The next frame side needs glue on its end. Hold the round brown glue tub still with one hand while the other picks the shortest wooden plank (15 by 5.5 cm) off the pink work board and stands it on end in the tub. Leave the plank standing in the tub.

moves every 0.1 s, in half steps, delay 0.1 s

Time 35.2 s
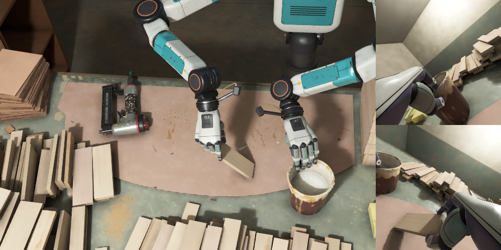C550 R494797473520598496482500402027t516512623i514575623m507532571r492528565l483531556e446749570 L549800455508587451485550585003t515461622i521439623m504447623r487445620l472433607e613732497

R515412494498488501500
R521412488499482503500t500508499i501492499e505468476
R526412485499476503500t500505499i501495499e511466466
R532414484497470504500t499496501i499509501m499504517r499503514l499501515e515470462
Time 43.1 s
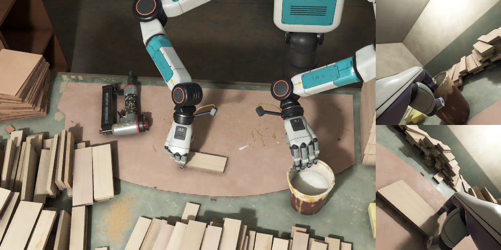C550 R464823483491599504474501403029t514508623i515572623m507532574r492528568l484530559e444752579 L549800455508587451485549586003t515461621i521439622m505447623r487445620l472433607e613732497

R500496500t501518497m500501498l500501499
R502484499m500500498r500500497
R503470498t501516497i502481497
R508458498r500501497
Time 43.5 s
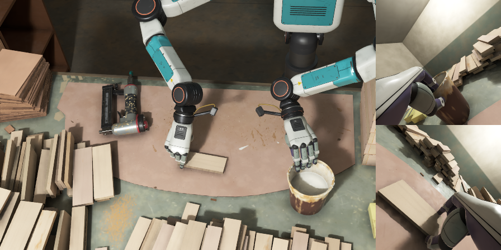C550 R464822483490599503474501403029t514510623i515574623m507533571r492528565l483531556e444751579 L549800455508587451485549586003t515461621i521439622m505447623r487445620l472433607e613732497

R512450498t501515497
R517446497
R522444495r500500499
R527444492e501484486
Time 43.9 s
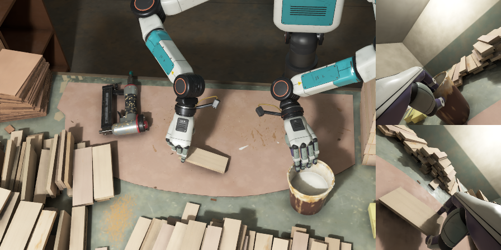C550 R467812482490599502474500403028t514510623i514574623m507532570r492529564l483531556e443749579 L549800455508587451485549586003t515461621i521439622m505447623r487445620l472433607e613732497

R534442490t500514497e503482480
R536442491
R538446490
R538450490
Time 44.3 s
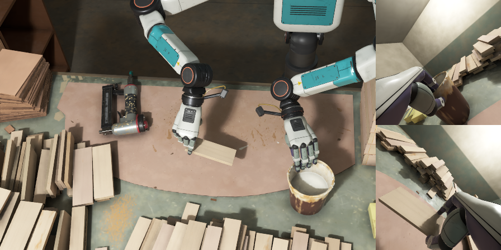C550 R473799480490599502474500403028t514510623i514574623m507532570r492529564l483531556e444745575 L549800455508587451485549586003t515461621i521439622m505447623r487445620l472433607e613731497

R535452490
R532456491
R528464493
R520472496
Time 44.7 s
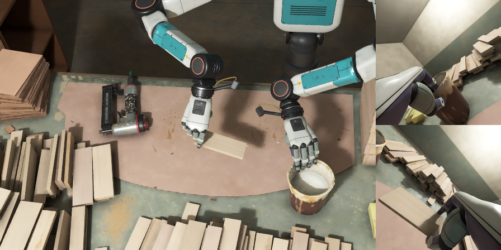C550 R481789478490599502474500403028t514510623i514574623m507532570r492529564l483531556e445744570 L549800455508587451485549586003t515461621i521439622m505447623r487445620l472433607e613731497

R514482497
R508490498
R503496501
hold
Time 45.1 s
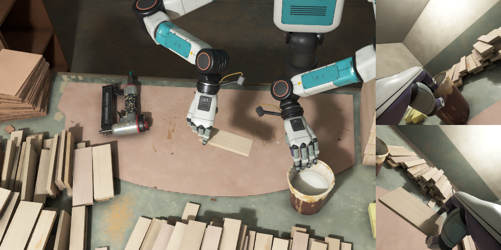C550 R485785477490599502474500403028t514510623i514574623m507532570r492529564l483531556e446743567 L549800455508587451485549586003t515461621i521439622m505447623r487445620l472433607e613731497

hold
hold
hold
hold
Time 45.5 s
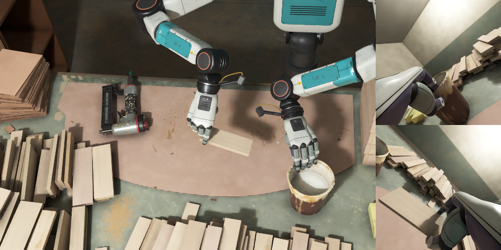C550 R485785477490599502474500403028t514510623i514574623m507532570r492529564l483531556e446743567 L549800455508587451485549586003t515461621i521439622m505447623r487445620l472433607e613731497

R499500503
hold
hold
R500498500t499514497
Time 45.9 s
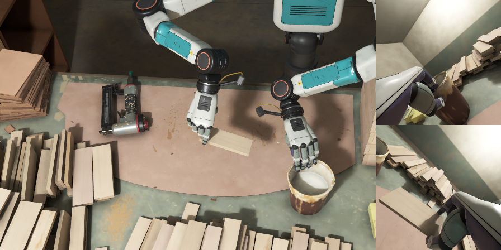C550 R485785477490599503474500403028t514510623i514574623m507532570r492529564l483531556e446743567 L549800455508587451485549586003t515461621i521439622m505447623r487445620l472433607e613731497

hold
Rt499513498i503483498
Rt500511498
Ri502484498 Lt501490496
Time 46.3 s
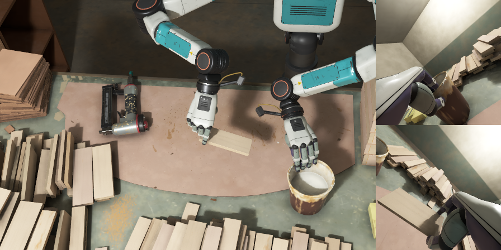C550 R485785477490599503474500403028t512510623i515574623m507532570r492529564l483531556e446743567 L549800455508587451485549586003t515461621i521439622m505447623r487445620l472433607e613731497

Rt501510498i501485498
hold
Rt501509498m500500501l501500502
hold
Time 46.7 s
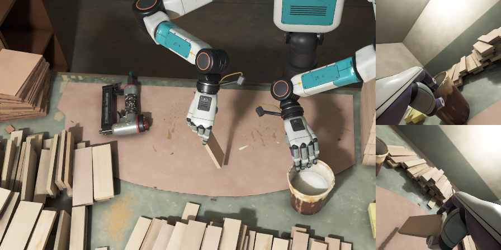C550 R485785477490599502474500403028t513510623i515575623m507532570r492529564l483531556e446743567 L549800455508587451485549586003t515461621i521439622m505447623r487445620l472433607e613731497

R503496501500498500500
R505492497500496500500
R510484494500492500500i501486498m500501501r499501499
R516474491500486500500l500500502
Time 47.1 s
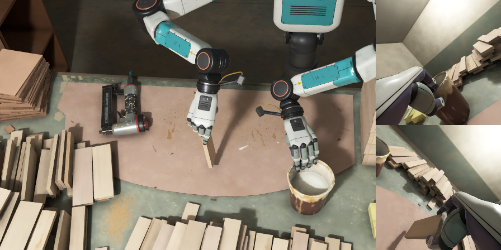C550 R485784477490599502476500403028t513510623i515575623m507532571r492529564l483531557e446743567 L549800455508587451485549586003t515461621i521439622m505447623r487445620l472433607e613731497

R523466487502482499500t501508498m500500501
R529458482501478497500i502485499r500500499
R535450476501474497500e510482474
R538442474501470497500e513478470
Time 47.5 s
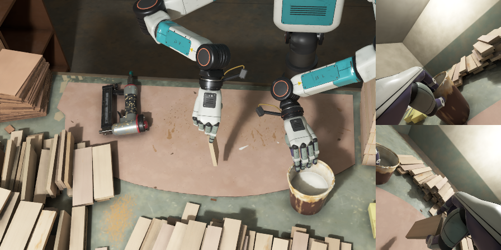C550 R490777474491600502489501401028t514511623i515576623m507532572r492529565l483531557e448741563 L549800455508587451485549586003t515461621i521439622m505447623r487445620l472433607e613731497

R542438472501466497500t499507499i501487499m500500501r500500499l501500502e517476465
R542438472501466497500t499505499i500489499m500501503r500500501l501500503
R542438472501466497500m500501504r500500502l501500504
R544440473501466497500i501490499m500501504r499500503l501500504
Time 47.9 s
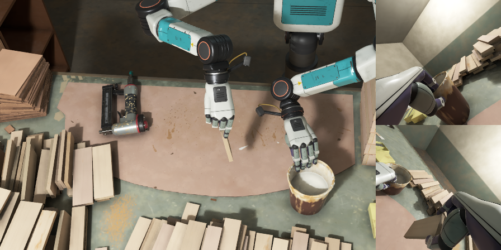C550 R499764467492600501514502401029t514509623i515574623m507532573r492529566l483531558e451736556 L549800455508587451485549586003t515461621i521439622m505447623r487445620l472433607e613731497

R546444472501468497500
R549450473501468497500
R553458473499466498500t499507498i501488499m500500501l500500502
R560464471499466498500t500508498
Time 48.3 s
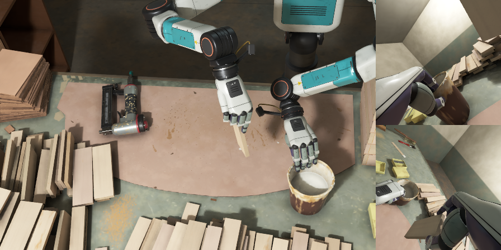C550 R509752461494600500539502408030t514510623i515575623m507533577r492529570l483531561e458732546 L549800455508587451485549586003t515461621i521439622m505447623r487445620l472433607e613731497

R564472471501468497500i501487499m500500499r500500498l501500500
R567478472501468497500t500508499i502485499m500500498r500500497l501500499
R570484473501466497500m500499497r500500496l501500498e553486455
R571486472501466497500m500499497
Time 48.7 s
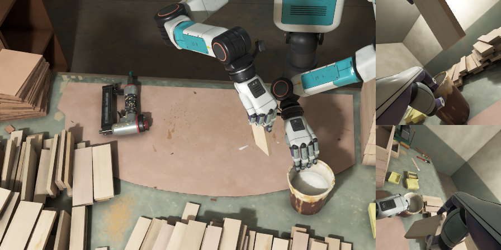C550 R523746454496600499562502422029t514510623i515575623m507533576r492529569l483531561e469730535 L549800455508587451485549586003t515461621i521439622m505447623r487445620l472433607e613731497

R573486471501468497500t500510498r500500497
R573488471501468497500
R568488474499468498500
R560488476499472498500
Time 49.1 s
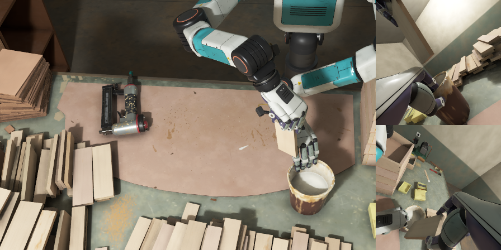C550 R540743447498600500580501440029t514509623i515574623m507533573r492529567l483530559e484727524 L549800455508587451485549586003t515461621i521439622m505447623r487445620l472433607e613732497

R551490481501478497500
R541492484501482497500
R530494488499486498500 Lt499490497
R519496494498490501500
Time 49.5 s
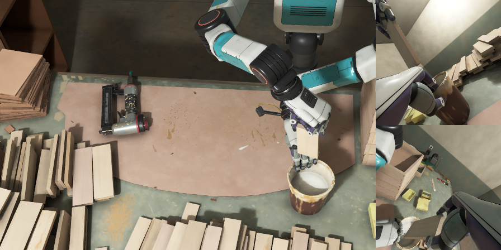C550 R551741442500600500590500456029t514509623i515574623m507532573r492529567l483530559e498724518 L549800455508587451485549586003t515461621i521439622m505447623r487445620l472433607e613732497

R511496499t500509498i501489499r500500498
R504496500500498500500t500507498i500491499m500500501r500500499l501501502
Rm500501503r500500501l501501503
hold
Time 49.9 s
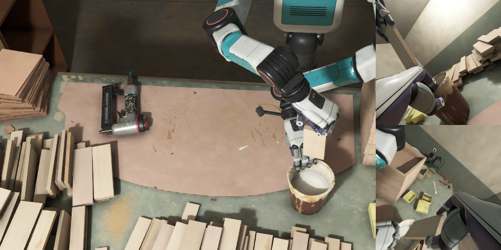C550 R554741441500600500592500461029t514509623i515574623m507532574r492529567l483531559e503723517 L549800455508587451485549586003t515461622i521439622m505447623r487445620l472433607e613732497

Ri501490499m499501503r499500501l501500503
R501502502498500501500
R504506503495500503500
R504514503488500507500
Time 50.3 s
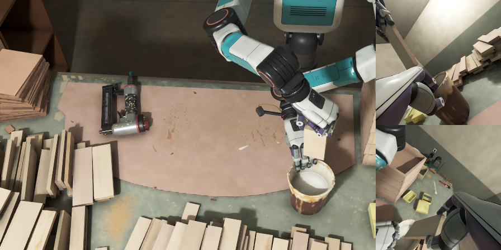C550 R554741441500600499592500461030t514510623i515575623m507534577r492529569l483531562e503723517 L549800455508587452485549586003t515461622i521439622m505447623r487445620l472433607e613732497

R506524503483500510500i501488499
R507536505480500509500t499507499i501487499e464522509 L499500503
R507548505483500507500i502486499m500499499r500500498l501500500e466528510
R505558504490500506500t500508499m500499497r500500497l501500499e478532505
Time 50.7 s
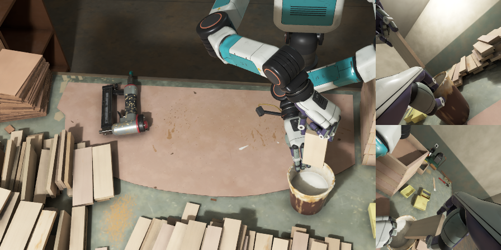C550 R556747441493599487592501461030t514510623i515575623m506534577r492529570l483531562e497727518 L549800455508587452484549586003t515461622i521439622m505447623r487445620l472433607e613732497

R504568503e482538508
R501570502t500507499i500490499m500500499
R498570501m500500501r500500499l501500502
R498570501m500501502r500500501
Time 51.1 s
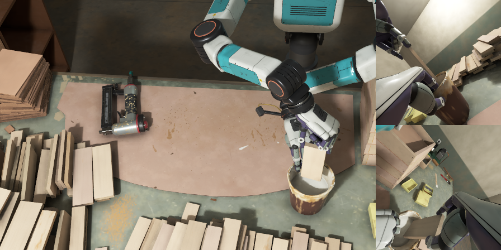C550 R556761441491598483592502461029t514509623i515574623m506533575r492529568l483531560e492735520 L549800455508587451485549586003t515461622i521439622m505447623r487445620l472433607e613732497

R500572500m500501502
R501570502
R501568502
R501560502
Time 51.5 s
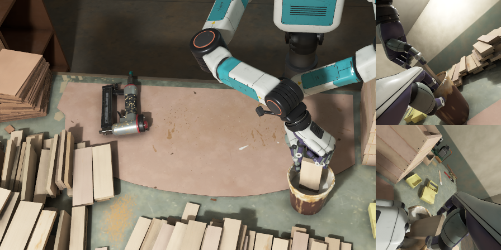C550 R556778441491598483592502461030t514509623i515574623m507534577r492529570l483530562e491745521 L549800455508587452485549586003t515461622i521439622m505447623r487445620l472433607e613732497

R500548500e497520506
R500534500m500500501l500501502
R498522501
R499514503
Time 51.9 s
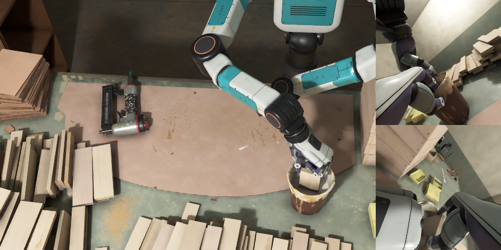C550 R556789441491598483592502461030t514509623i515574623m507534577r492529570l483531562e491750522 L549800455508587452485549586003t515460622i521439622m505447623r487445620l472433607e613732497

R501508502
hold
R500500500
hold
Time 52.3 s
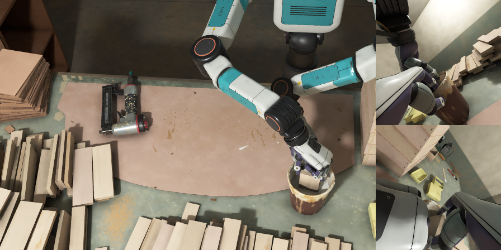C550 R556792441491598483592502461030t514509623i515574623m507534578r492529570l482531563e491751522 L549800455508587452485549586003t515460622i521439622m505447623r487445620l472433607e613732497

hold
R501500502
R501502502
hold
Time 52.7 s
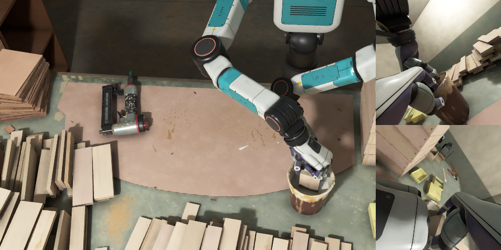C550 R556792441491598483592502461030t514509623i515574623m507534578r492529570l482531563e491751522 L549800455508587451485549586003t515460622i521439623m505447623r487445620l472433607e613732497

hold
R498502501t500503500i501495500
Rt501500500i501500500r500500501l500500499
Rt500499500i500501500r500499500l500499500
Rr500500499l500500501
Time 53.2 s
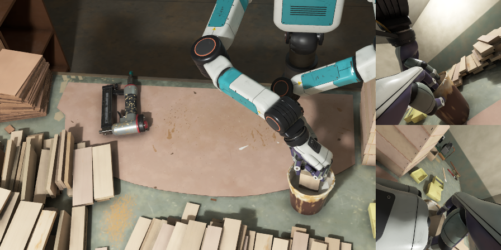C550 R556792441491598483592502461031t514508623i515575623m507534578r492529570l482531563e491751522 L549800455508587451485549586003t515460622i521439623m504447623r487445620l472433607e613732497

Rt500499500i500501500r500500499l500500501
Rt500499500i500501500
Rt500495499i500505499r500500501
Rt500494499i500509499m500501503r500501503l500501502
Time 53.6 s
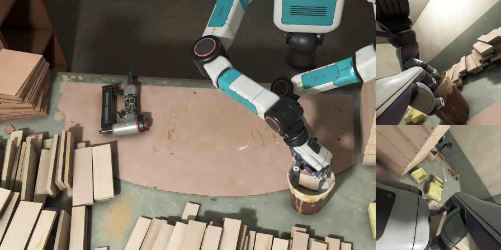C550 R556792441491598483592502461034t514506623i515576623m507534578r492529570l482531563e491751522 L549800455508587452485549586003t515460622i521439623m504447623r487445620l472433607e613732497

Rt500494499i500512499m500501505l500502504
Rt501495500i500510499m500501506r499502505l500501506
Rt501498500m500502505r499501503l500501502
Rt500501500i500502500m500501504r499501503l500501502
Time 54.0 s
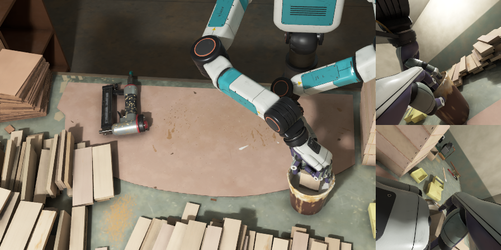C550 R556792441491598483592502461048t515499622i515589622m507535584r492531575l482532568e491751522 L549800455508587452485549586003t515460622i521439623m504447623r487445620l472433607e613732497

Rt500502500r500500502l501500502
Rt500503500l501500503
Rt500503500l501500501
Rt500503500l500500501
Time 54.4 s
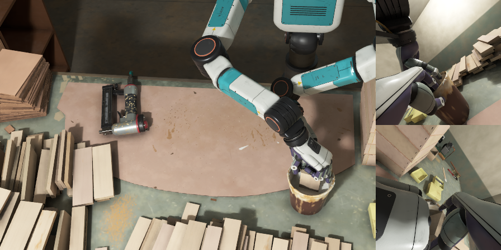C550 R556792441491598483592502461047t515501622i515590622m507536587r491531578l482532570e491751522 L549800455508587452485549586003t515460622i521439623m504447623r487445620l472433607e613732497

Rt500503500m500501500
R501496502 Lt500495498i500503499m500502499r500501500
R501492502 Lt500501500i500501500m500501500r500501500
R498482501 Li500499500m500499500r500499500l500499500
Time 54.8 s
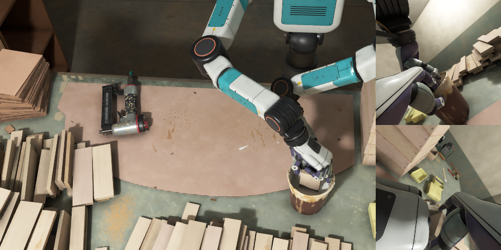C550 R556792441491598483592502461044t515504622i515590622m507537587r491531578l482532570e491751522 L549800455508587451485549586003t515461622i521438623m504446623r487444620l472433607e613732497

R497470499500502500500
R493458499500504500500 Lt500501500i500499500m500499500r500498500l500498500
R485450502501506497500 Li500499500m500499500l500498500
R471446502503510496500 Lt500506500i500495500m500495500r500495500l500495500
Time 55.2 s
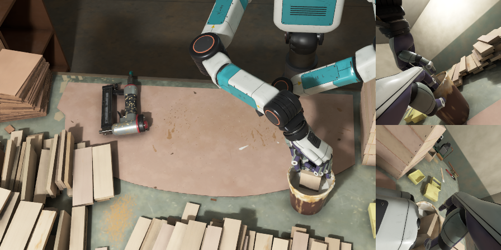C550 R555784441491598483591502459044t515504622i515590622m507537587r491531578l482532570e491748522 L549800455508587451485549586007t515462622i521436623m504445623r487443620l472432607e613732497

R459448504504514495500 Lt500509500i500490500m500489500r500490500l500492500
R448458509506518494500 L501496502t500511500i500489500m500487500r500489499l500492500
R437468514507520496500e454480523 L501494502t500508500i500494500m500490500r500491499
R432476517507520496500 L500484504i501500500l500497500
